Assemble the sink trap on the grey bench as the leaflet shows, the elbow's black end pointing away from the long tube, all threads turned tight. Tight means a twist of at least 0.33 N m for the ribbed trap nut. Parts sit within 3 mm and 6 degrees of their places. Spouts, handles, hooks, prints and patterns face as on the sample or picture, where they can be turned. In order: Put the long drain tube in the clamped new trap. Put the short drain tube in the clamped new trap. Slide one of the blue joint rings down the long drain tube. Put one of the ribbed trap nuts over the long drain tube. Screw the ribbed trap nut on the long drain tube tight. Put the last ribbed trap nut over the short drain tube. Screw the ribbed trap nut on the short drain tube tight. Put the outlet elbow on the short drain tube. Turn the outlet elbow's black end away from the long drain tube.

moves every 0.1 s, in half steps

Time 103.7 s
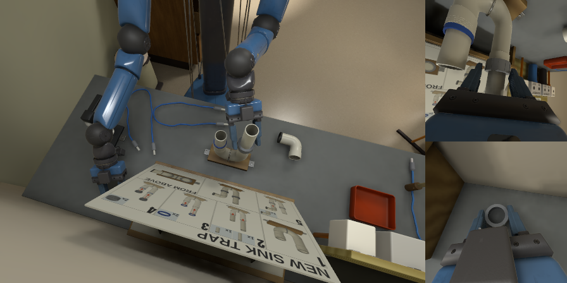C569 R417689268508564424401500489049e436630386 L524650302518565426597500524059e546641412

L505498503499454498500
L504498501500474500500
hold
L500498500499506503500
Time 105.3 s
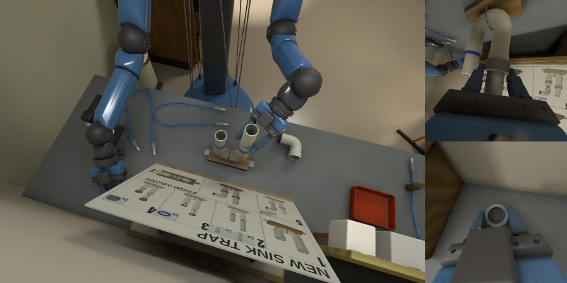C569 R417689268508564424401500489049e436630386 L522650303440564452562500422051e560639403

L497500509500586500500
L499500509500580500500
L499500509500572500500
L500500506499558498500
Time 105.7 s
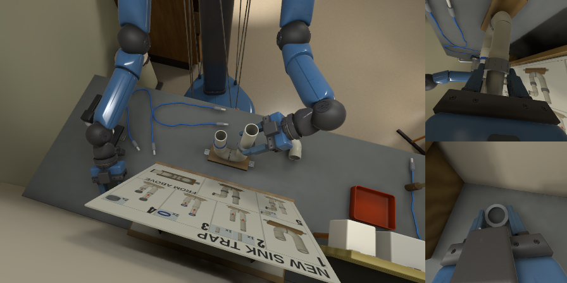C569 R417689268508564424401500489049e436630386 L521650304423564493509500400050e563626384

L502500506499548498500
L500498506500540500500
L502498506499532498500
L503498503499522498500
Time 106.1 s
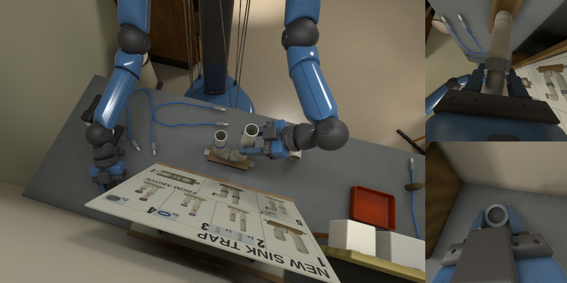C569 R416689268508564424401500489049e436630386 L521650305424563516479500402050e563616374

L505498503499512498500
hold
hold
R502486499 L507498502499506498510
